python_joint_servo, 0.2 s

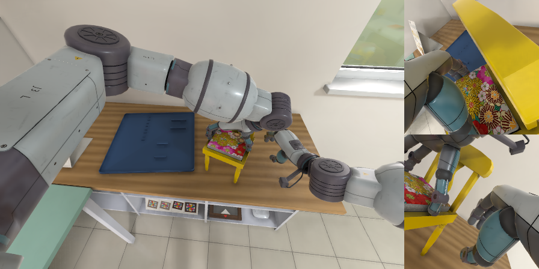R joints 96 70 -108 132 -13 -50 97, 632 -219 172, 51 11 -86, 83 20 52, 50, tips 21 22 154, 30 93 155, 6 94 154. L joints 113 10 -108 100 73 -107 159, 646 -52 178, 5 1 -100, -37 -93 -3, 119, tips 22 23 146, 30 -136 150, 6 -136 151. Torso joints 497. Base. Head 6 46. Camera 184 9 686, 69 7 -72, 10 -99 0
right.servo_j([1.681, 1.228, -1.890, 2.298, -0.233, -0.876, 1.700])
right.gripper.move(0.050)
right.move_thumb(0.021, 0.022, 0.154)
right.move_index(0.030, 0.093, 0.155)
right.move_middle(0.006, 0.094, 0.154)
left.servo_j([1.970, 0.182, -1.891, 1.741, 1.267, -1.870, 2.768])
left.gripper.move(0.119)
left.move_thumb(0.022, 0.023, 0.146)
left.move_index(0.030, -0.136, 0.150)
left.move_middle(0.006, -0.136, 0.151)
torso.move(0.497)
base.move(0.000, 0.000, 0.000)
head.move(0.105, 0.803)

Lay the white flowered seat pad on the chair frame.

right.gripper.move(0.051)
right.move_thumb(0.021, 0.023, 0.153)
left.servo_j([1.966, 0.186, -1.890, 1.744, 1.265, -1.862, 2.769])
left.move_thumb(0.022, 0.021, 0.146)
left.move_index(0.030, -0.133, 0.151)
left.move_middle(0.006, -0.134, 0.151)
